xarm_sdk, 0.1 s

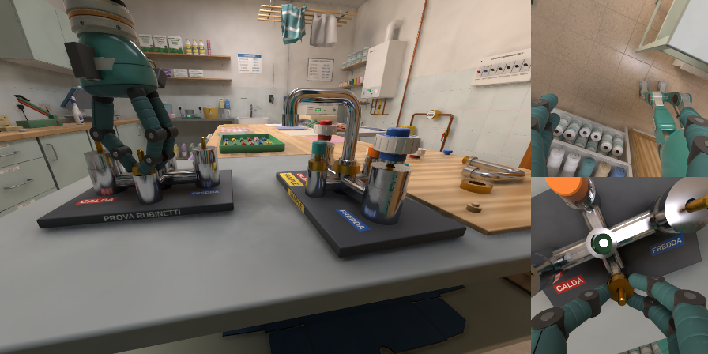R 498 -21 939, -2 -2 -100, -62 -78 3, 16, tips 0 -17 145, 12 18 146, -12 15 146. L 301 380 1116, 0 0 -100, 0 -100 0, 126, tips 0 75 145, 12 -74 147, -12 -74 147. Base. Head -30 20. Camera 184 -47 1010, 81 -47 -34, -50 -87 0
right.set_servo_cartesian([497.6, -20.8, 938.8, 178.3, -0.2, -38.5])
right.set_gripper_position(109)
right.move_thumb(0.0, -17.1, 144.6)
right.move_index(11.5, 17.7, 146.1)
right.move_middle(-11.5, 14.5, 146.0)
left.set_servo_cartesian([300.6, 380.1, 1116.4, -179.8, -0.3, -0.1])
left.set_gripper_position(850)
left.move_thumb(0.0, 75.1, 145.4)
left.move_index(11.5, -74.0, 146.6)
left.move_middle(-11.5, -74.0, 146.6)
base.move(0.0, 0.0, 0.0)
head.move(-30.0, 20.0)

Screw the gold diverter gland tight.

right.set_servo_cartesian([498.4, -20.5, 938.9, 178.3, -0.1, -67.8])
right.set_gripper_position(6)
right.move_thumb(0.0, 12.8, 127.7)
right.move_index(11.5, -7.8, 134.1)
right.move_middle(-11.5, -9.0, 134.0)
left.set_servo_cartesian([300.9, 380.1, 1116.3, -179.8, -0.2, -0.1])
base.move(0.0, -0.2, 0.0)
